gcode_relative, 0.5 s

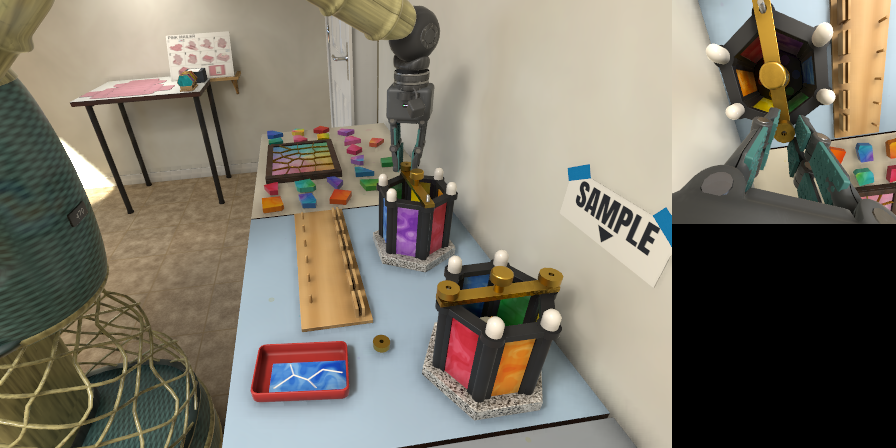R 859 13 173, 0 0 -100, -91 42 0, 22. Camera 650 -689 480, 7 84 -53, 99 -11 -5

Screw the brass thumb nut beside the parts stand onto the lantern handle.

G91 G1 X-0.8 Y-0.1 Z0.4 A0.2 B-0.1 C-38.0 S34.5
